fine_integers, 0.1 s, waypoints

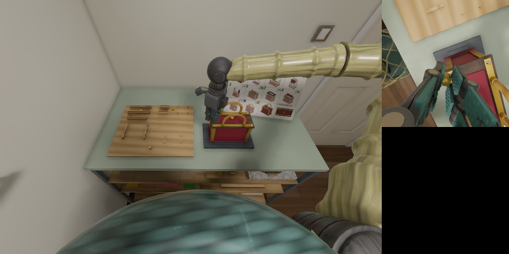R 578 -191 209, 0 1 -100, 68 -74 0, 13. Base. Head -10 51. Camera 125 -15 728, 62 -11 -78, -17 -99 0
57800,-19112,20943,-29214,-11390,-68,1318,0,0,0,-1734,8891

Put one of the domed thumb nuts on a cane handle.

58030,-20699,19877,-29199,-11588,4,0,38,6,-6,-1679,8877
